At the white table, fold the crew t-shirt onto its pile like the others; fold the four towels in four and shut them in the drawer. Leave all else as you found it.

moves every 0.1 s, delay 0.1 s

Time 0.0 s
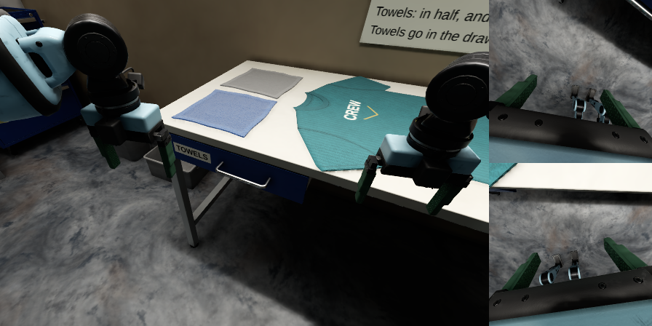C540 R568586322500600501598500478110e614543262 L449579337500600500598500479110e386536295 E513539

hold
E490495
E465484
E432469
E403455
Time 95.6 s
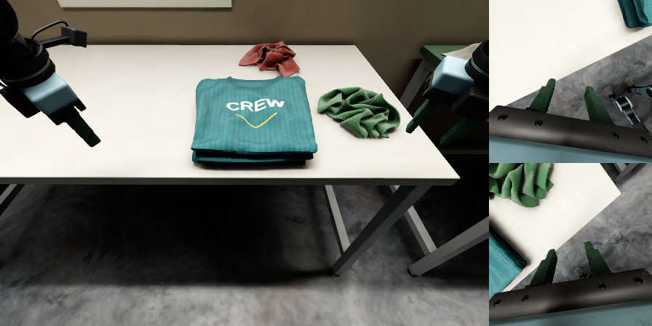C549 R584577334500599517587509451049e630537264 L424577334500598517577511437051e373541270 E500548

B508494500
R500501501 B517488500
B527482499
B535477499
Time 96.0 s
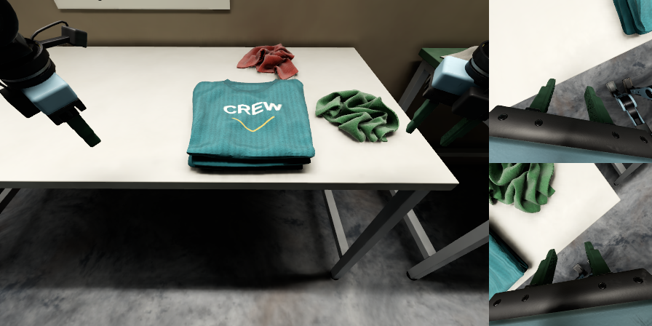C549 R584577334500598518587509451049e629537263 L424577334500598518577511437051e372541269 E500548

B542473499
B547469499
B550467498
B552465498
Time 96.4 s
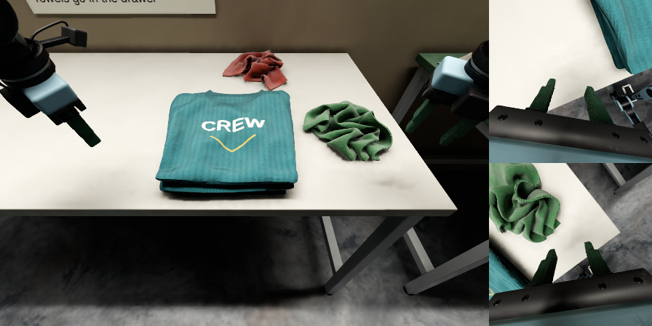C549 R584577334500598517587509451049e628537262 L424577334500598517577511437051e371541267 E500548

B553465499
B552465499
B549467499
B544471499
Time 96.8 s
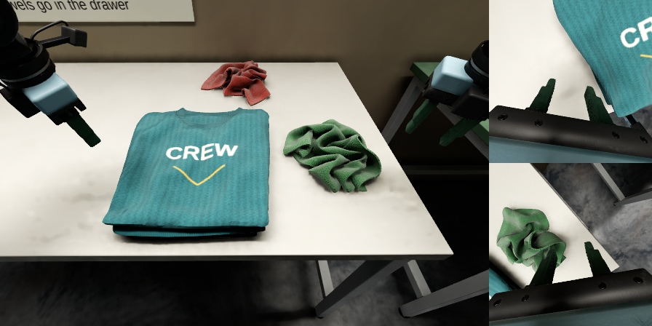C549 R584577334500599517587509451049e628537261 L424577334500599517577511437051e371541267 E500548

B538475499
B532479499
B524484499
B515490499
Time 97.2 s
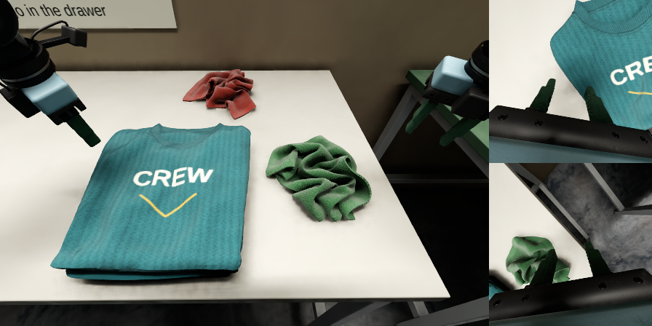C549 R584577334500599517587509451049e629537263 L424577334500599517577511437051e372541268 E500548

hold
hold
hold
hold
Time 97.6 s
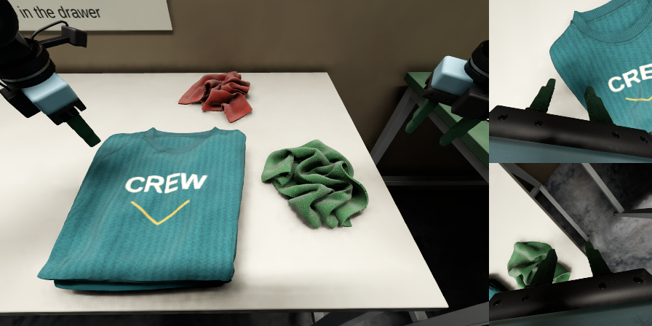C549 R584577334500599517587509451049e630537265 L424577334500598517577511437051e373541270 E500548

hold
hold
hold
R497501497500499500500 L509498500499503501497
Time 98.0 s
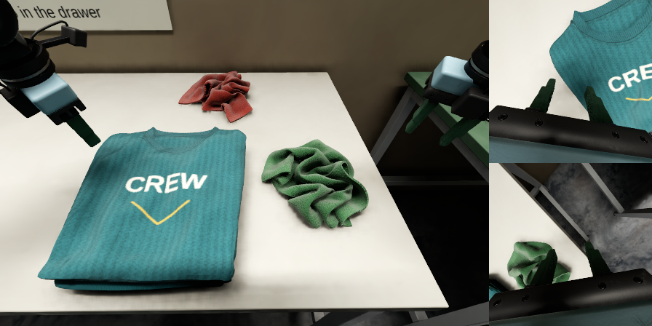C549 R584577334500599517587509451049e630537264 L424577334500598517577511437051e373541270 E500548

R494502494499497500500 L519495500498506501500
R492503492498496499500 L526493500497509501500
R490503490498495499500 L531492500497510502500
R488503489498495499500 L535491499496512502500
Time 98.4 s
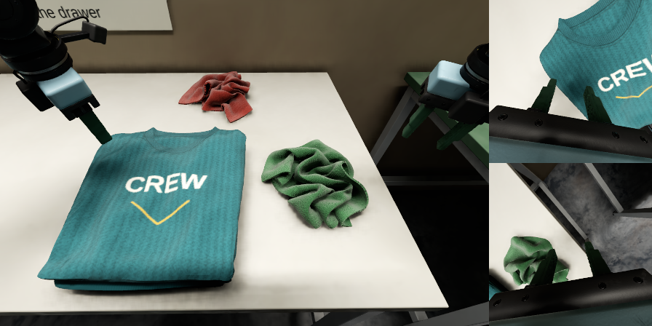C549 R581578331500599516589507455049e630537265 L433575334500599514570510429048e377540274 E500548

R488504488498494499500 L538490499496512501500
R487505487498493499500 L539491500496513501497e528491521
R485505486498493499500e500501501 L540493500496513501500e530490519
R485504485498493500500e498500502 L538495500497512501500
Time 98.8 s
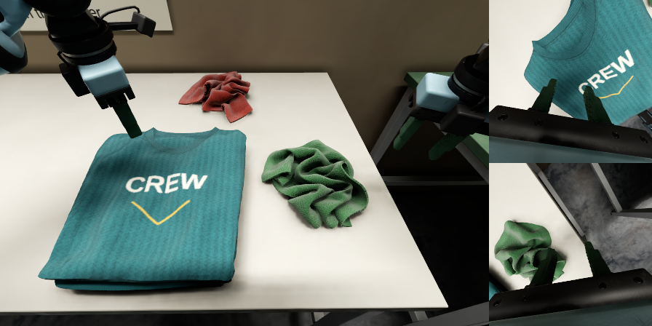C549 R576580326500599513593505463049e629537265 L449571334500600508555507417045e388537283 E500548

R484504485497493500500e498500503 L537497499498511501500
R484504484497493499500e497500504 L536499499498511501500
R483505484497492499500e496499505 L536500500499510500500
R484506484497492500500 L536504500499510500500
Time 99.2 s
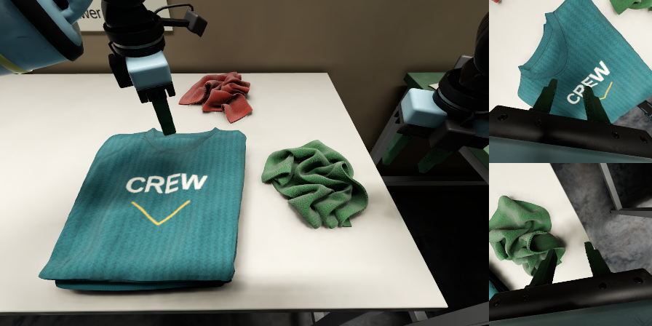C549 R569582319500600509596502473049e628537267 L465570334500600504540504408045e401534291 E500548

R483505485498492500497 L538504499499510500500
R484505485498492499497 L540506499499510500500e533499509
R485504485497493499500 L540508500499510500500e532500508
R485504485497493500500 L538508500499510500500e533501507
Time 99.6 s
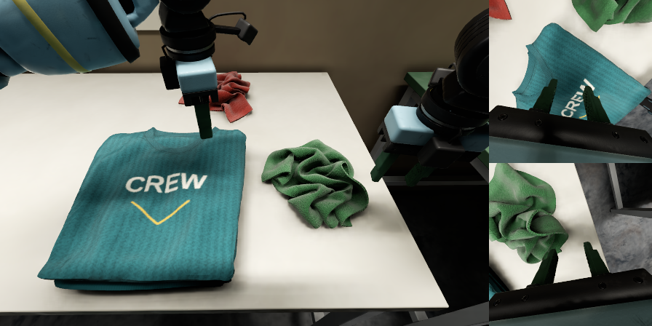C549 R562584312500600506599500485046e626537269 L482572333500600503525503403045e415534295 E500548

R486505486498493500500 L537509499499509500500e533504506
R487504488498494500500 L535507499499509500500e532501504
R488503489498495500500 L533507499499508500500
R489503490498495500500 L530507500500507500500
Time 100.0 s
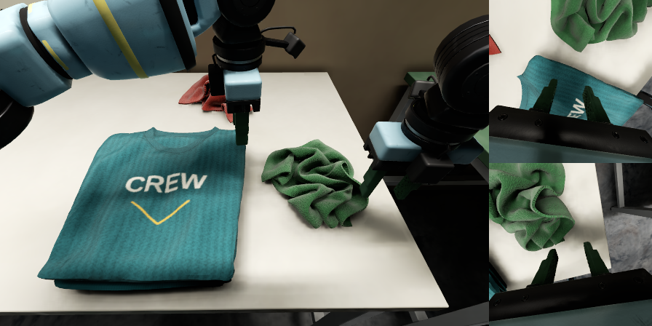C549 R556586307500600502600500495046e624537271 L498575333500600501511501401045e429535298 E500548

R491503491498495500500 L525508500500506500500
R493502492499496500500 L520505500500505500500
R495502494499498500500 L515503499500504500500
R497501497 L508502499
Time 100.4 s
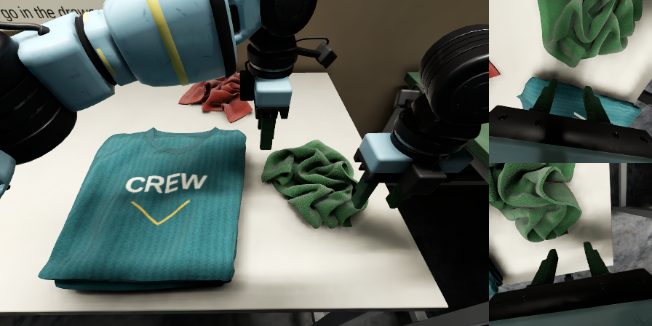C549 R552587303501600500600499501046e622537273 L508578333499600500503500400045e440536298 E500548

hold
hold
L500500500
L501501500
L501506500
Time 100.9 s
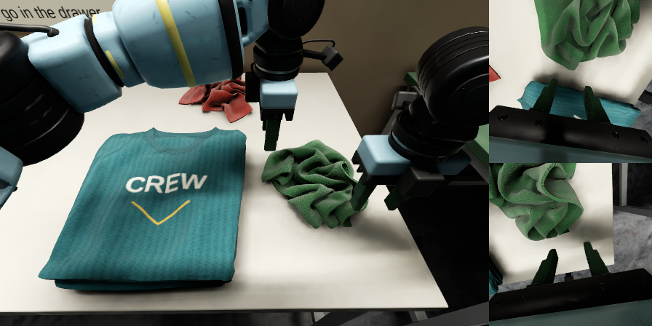C549 R552587302500600500600500501046e622537274 L510579333500600500502500400045e442537298 E500548

L500512501500500500497
L500519501
L501523501
L501525501
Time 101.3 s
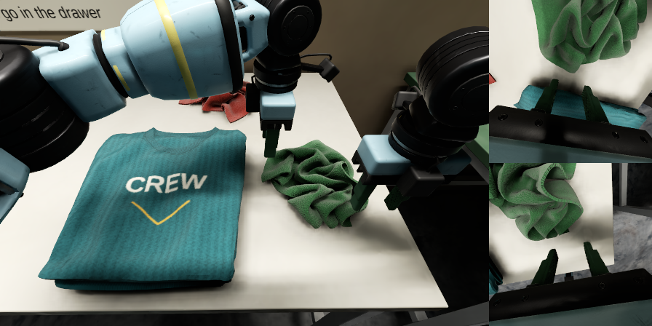C549 R552587302500600500600500501046e622537274 L510585333500600500502500400042e442539299 E500548

L501526501500500499496
L501526501e499511501
L501525501
L501521500
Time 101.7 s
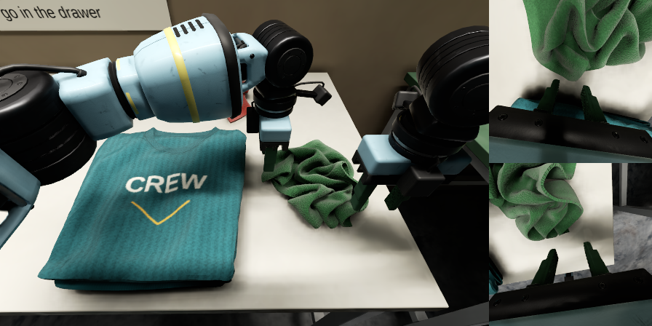C549 R552587302500600500600500501046e622537274 L511596334500600500502500400038e442545299 E500548

L501518500
L500515500
L500512500
L500510500
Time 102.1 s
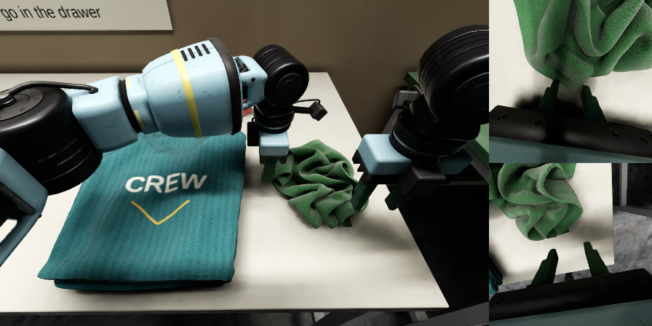C549 R552587302500600500600500501046e622537274 L511603334500600500502500400038e442550299 E500548

L500510500
L500509500
L500507500500500500497
L500505500
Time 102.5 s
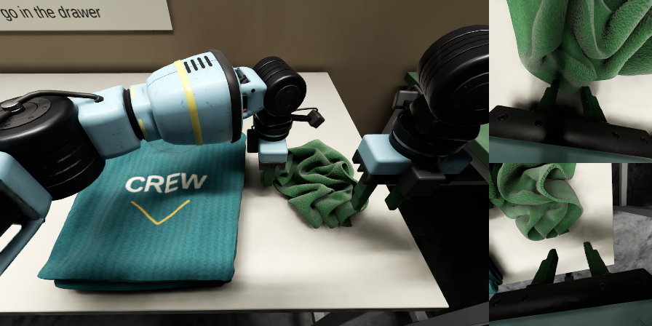C549 R552587302500600500600500501046e622537274 L511607334500600500502500400038e442552299 E500548

L500505500
hold
hold
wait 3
L500503500499500500496
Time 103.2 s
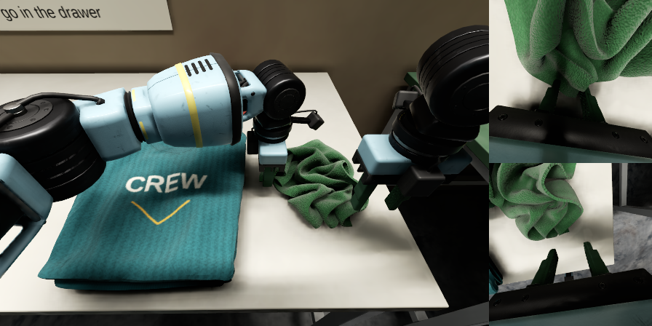C549 R552587302500600500600500501046e622537274 L511608334500600501502501400035e442553299 E500548

L500503499
hold
hold
L500503499499501501495
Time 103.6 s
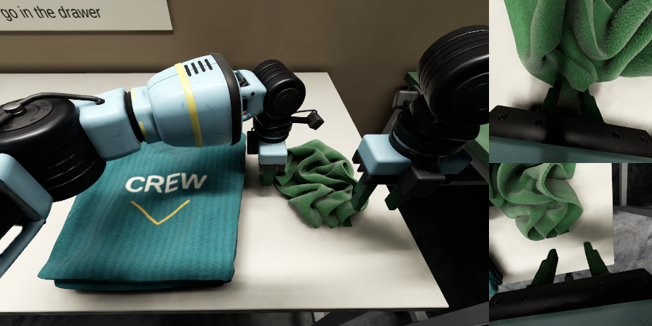C549 R552587302500600500600500501046e622537274 L511608334500600501502501400032e442553299 E500548

hold
L500503498499500500500
L500503498499500500495
hold
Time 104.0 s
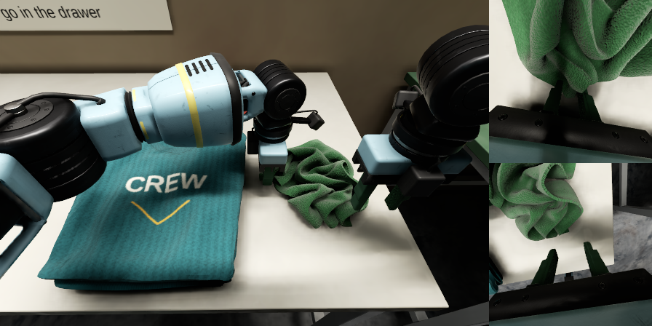C549 R552587302500600500600500501046e622537274 L511608334500600501502501400022e442553299 E500548

L500503498499500500495
hold
hold
L500503498499500500495
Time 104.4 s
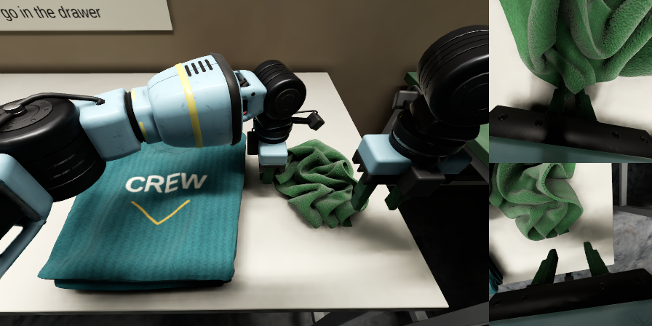C549 R552587302500600500600500501046e622537274 L511608334500600500502500400018e442553299 E500548

hold
hold
L499503498500500501495
hold
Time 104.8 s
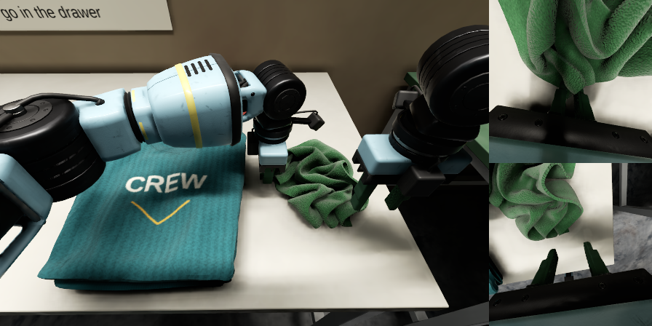C549 R552587302500600500600500501046e622537274 L511608333500600500502500400012e442553299 E500548

hold
L500503499499500500500
L500503499499500500494
L499503499499500500494
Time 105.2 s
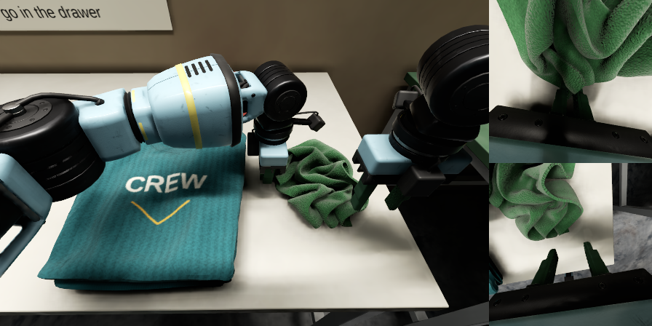C549 R552587302500600500600500501046e622537274 L511608333500600501502501400006e442553299 E500548

L499503499
hold
hold
L500503498
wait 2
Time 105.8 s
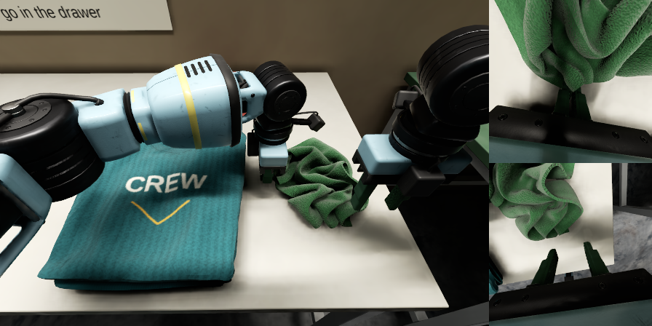C549 R552587302500600500600500501046e622537274 L511608333500600501502501400006e442553299 E500548

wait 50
L501496499
L502488500500500500500
L504481501501500500500e503486500
L505476500502500500500
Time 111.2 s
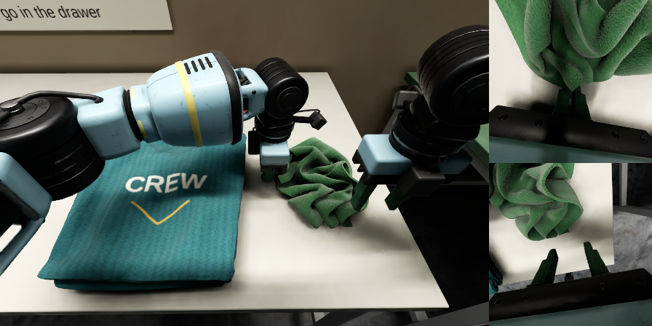C549 R552587302500600500600500501046e622537274 L511606332500600501502501400006e442552299 E500548

L506472500502500500500
L506470501502500500500
L506468501503500500500
L505468501503500501500
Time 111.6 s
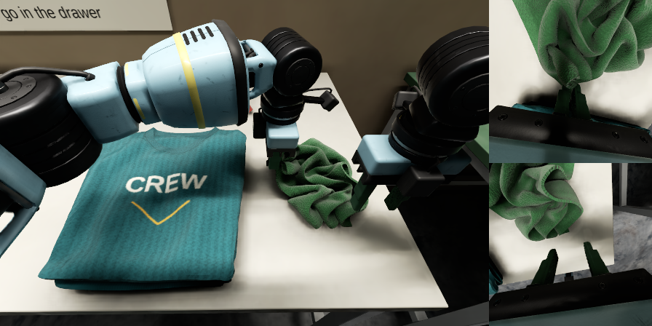C549 R552587302500600500600500501046e622537274 L514595333500600504502504400006e444545299 E500548

L505468501503500500500
L504470501503500500500
L503470501504500500500
L503470501504500500500e503479496
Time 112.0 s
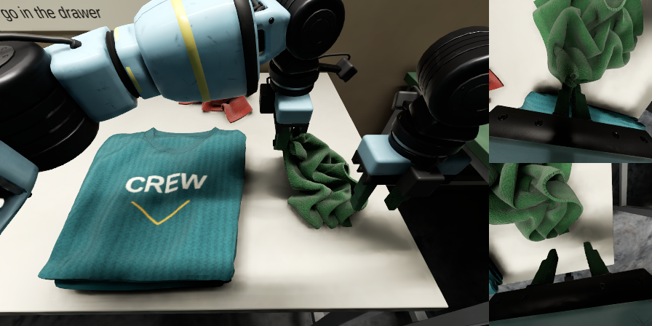C549 R552587302500600500600500501046e622537274 L516581333500600508502508400006e446538298 E500548

L503469502505499499500
L502468502506499499500
L502466502507499499500
L502465502507498498500
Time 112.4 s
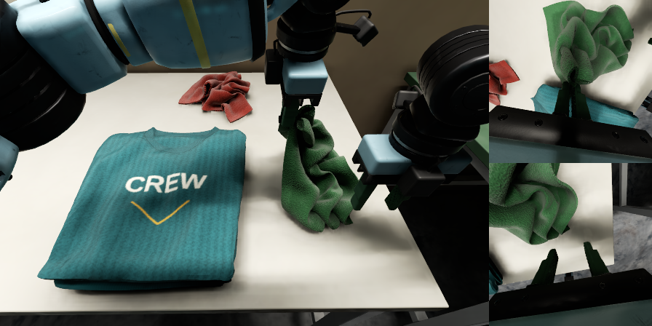C549 R552587302500600500600500501046e622537274 L517567334501599516503516401006e447529297 E500548

L502464502508498498500
L502463502509498497490e497477493
L502464502509497497500
L501464503509497497500
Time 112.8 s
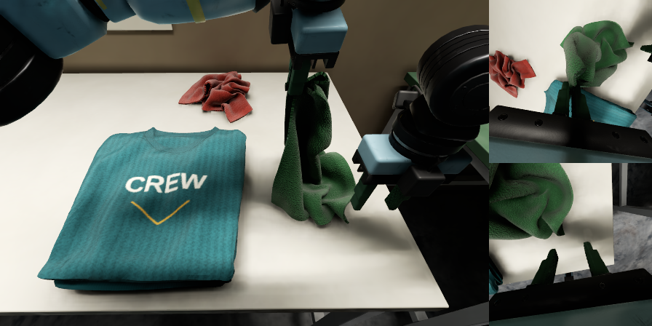C549 R552587302500600500600500501046e622537274 L518551334503596527506527404005e447520294 E500548

L502464503509497497500
L502465502509497496500
L502466502510498496500
L501467502509498497500
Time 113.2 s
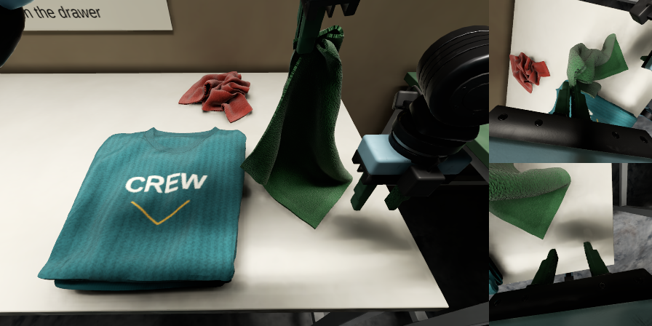C549 R552587302500600500600500501046e622537274 L519536335506592540512539409005e447513291 E500548

L501468502509497497500
L501471502508497497500e499484491
L501474502508498497500e498486492
L501475502507499496500e499489494
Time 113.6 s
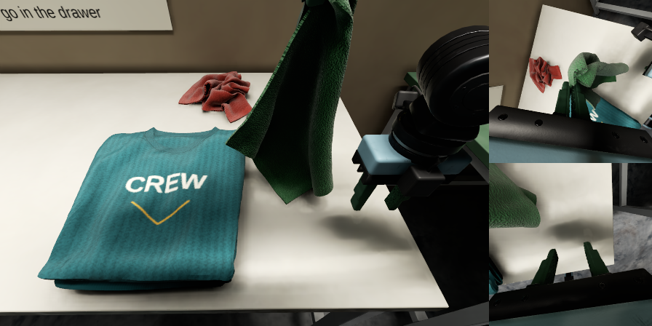C549 R552587302500600500600500501046e622537274 L519522336509585551517549415005e447506288 E500548

L501479502506499497500e501491495
L501481502505498498500e501492494
L501484501505499498500e500492495
L501488500504499498500
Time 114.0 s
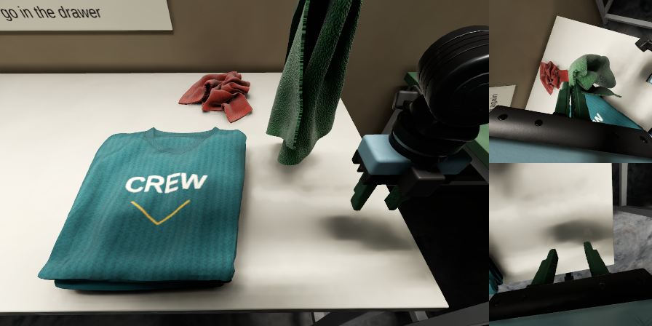C549 R552587302500600500600500501046e622537274 L520513337511580559521556420005e447502285 E500548

L500494500
hold
hold
hold
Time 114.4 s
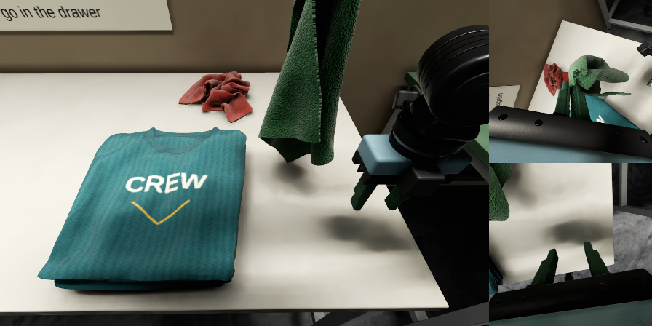C549 R552587302500600500600500501046e622537274 L520509337512578562523558422005e447500284 E500548

hold
hold
hold
hold
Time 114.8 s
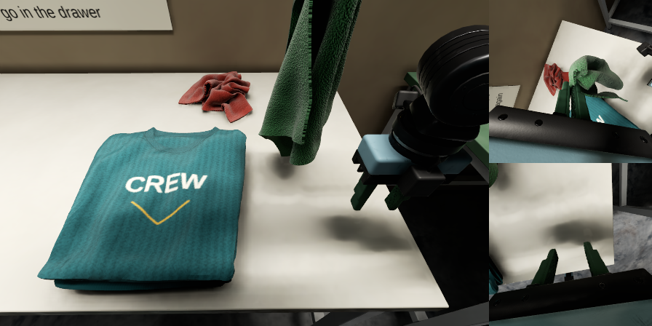C549 R552587302500600500600500501046e622537274 L520509337512578562523558422005e447500284 E500548

hold
hold
hold
hold
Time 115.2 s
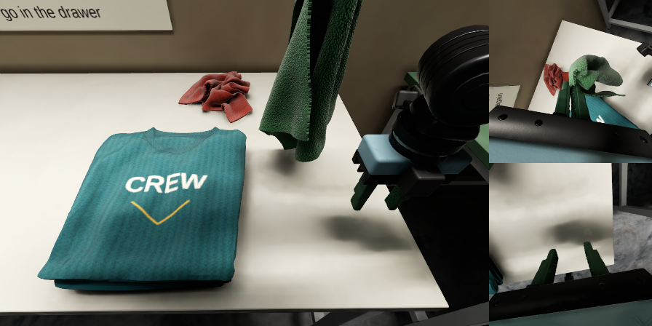C549 R552587302500600500600500501046e622537274 L520510337512578562523558422005e447500284 E500548

hold
hold
hold
hold
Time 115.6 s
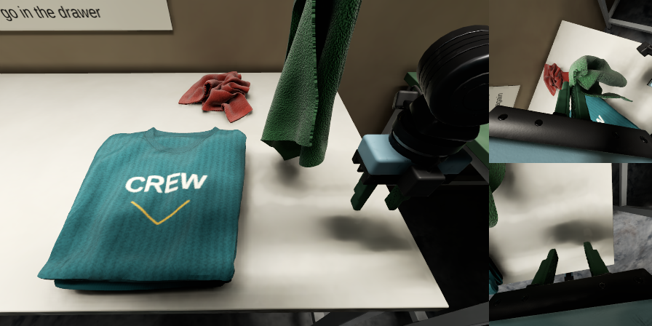C549 R552587302500600500600500501046e622537274 L520510337512578562523558422005e447500284 E500548

hold
hold
hold
hold
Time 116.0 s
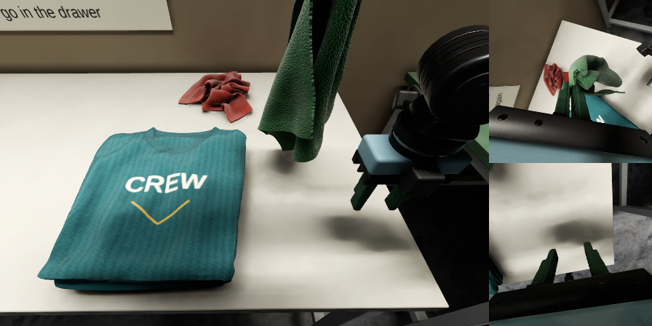C549 R552587302500600500600500501046e622537274 L520510337512578562523558422005e447500284 E500548

hold
hold
hold
hold
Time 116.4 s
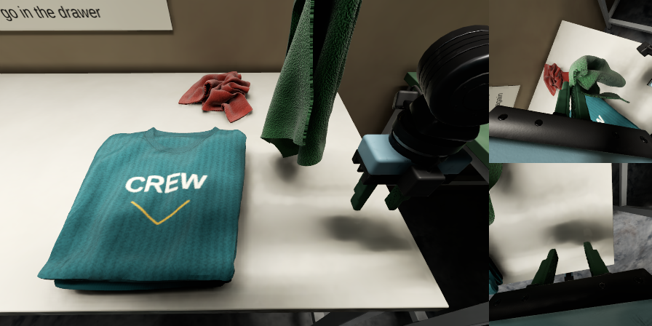C549 R552587302500600500600500501046e622537274 L520510337512578562523558422005e447500284 E500548

hold
hold
hold
hold
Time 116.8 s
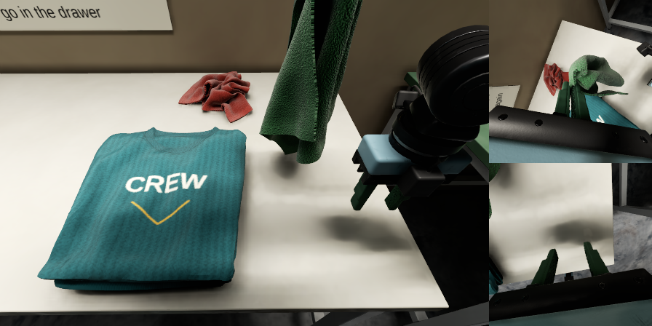C549 R552587302500600500600500501046e622537274 L520510337512578562523558422005e447500284 E500548

hold
hold
hold
hold
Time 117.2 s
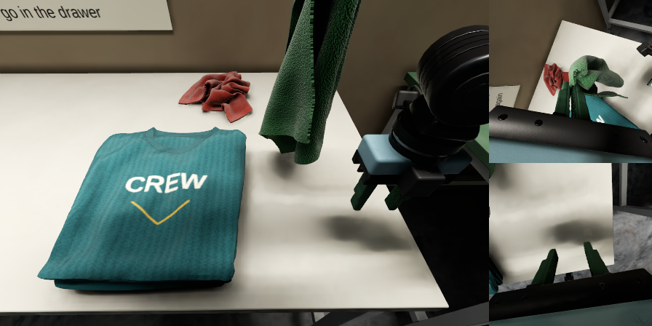C549 R552587302500600500600500501046e622537274 L520510337512578562523558422005e447500284 E500548

hold
hold
hold
hold
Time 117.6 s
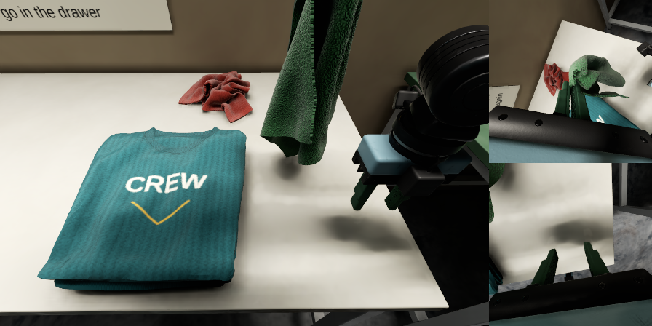C549 R552587302500600500600500501046e622537274 L520510337512578562523558422005e447500284 E500548

hold
hold
hold
hold
